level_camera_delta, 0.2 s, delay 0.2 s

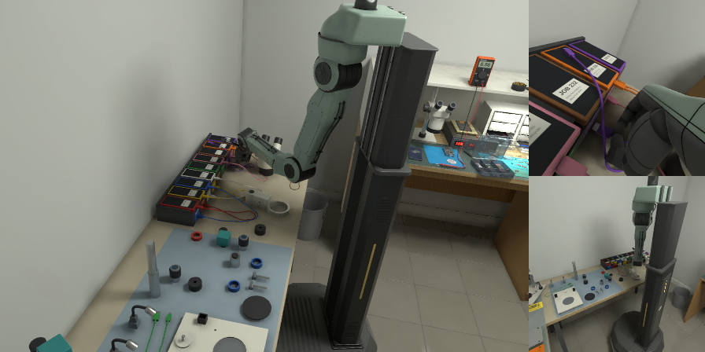R -71 970 1692, -21 98 4, 18 0 98, 0, tips 22 45 129, 25 63 131, 8 53 80, -13 51 71. Base. Camera 1745, 3 52 86, 100 -6 0

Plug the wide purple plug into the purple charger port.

R492499501t501504498i501496497m500500500r500500500 B500500500
